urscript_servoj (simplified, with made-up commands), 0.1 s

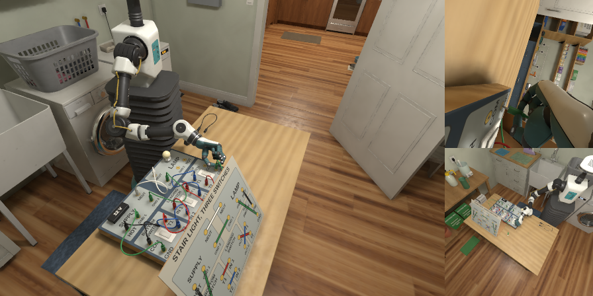R joints -4 43 104 -4 -40 -22, 500 -513 74, 43 -77 -47, 87 49 0, 1, tips 18 35 106, 18 57 108, 6 45 62, -10 44 55, -22 42 50. Torso joints 368. Base. Camera 619 -1214 830, -11 73 -67, 99 17 3
servoj([-0.0748, 0.7427, 1.8215, -0.0641, -0.6960, -0.3764])
rq_move(252)
set_thumb([0.018, 0.035, 0.106])
set_index([0.018, 0.057, 0.108])
set_middle([0.006, 0.045, 0.062])
set_ring([-0.010, 0.044, 0.055])
set_little([-0.022, 0.042, 0.050])
set_torso([0.368])
set_base([0.000, 0.000, 0.0000])

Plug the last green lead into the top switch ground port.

servoj([-0.0740, 0.7347, 1.8157, -0.0689, -0.6906, -0.3799])
rq_move(255)
set_thumb([0.019, 0.042, 0.103])
set_index([0.019, 0.050, 0.104])
set_middle([0.006, 0.044, 0.063])
set_little([-0.021, 0.041, 0.051])
set_base([0.000, 0.000, 0.0002])
